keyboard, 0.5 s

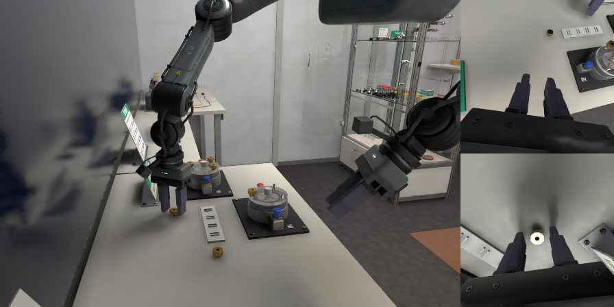R -154 427 804, 0 100 0, -91 0 41, 40. L 190 293 554, -66 74 11, 16 1 99, 26. Base. Camera 1299, 0 33 95, 100 1 0

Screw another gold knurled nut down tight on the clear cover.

R> f4 x40
